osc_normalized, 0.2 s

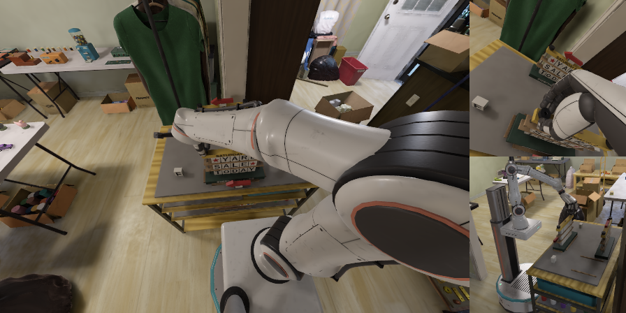R 476 237 254, -1 1 -100, 99 -14 -1, 20, tips 21 45 176, 34 87 178, 8 86 178, -15 61 79, -31 60 72. Base. Head -6 53. Camera 15 149 798, 60 -7 -80, -11 -99 0

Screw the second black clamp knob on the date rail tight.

[0.000, 0.000, 0.000, -0.014, -0.005, -0.491, 0.92, 0.000, 0.000, 0.000, 0.000, 0.000, 0.000, 0.000, 0.000, 0.000, 0.000, 0.000, 0.000, 0.000, 0.000, 0.000, 0.000, 0.000, 0.000, 0.000, 0.000]
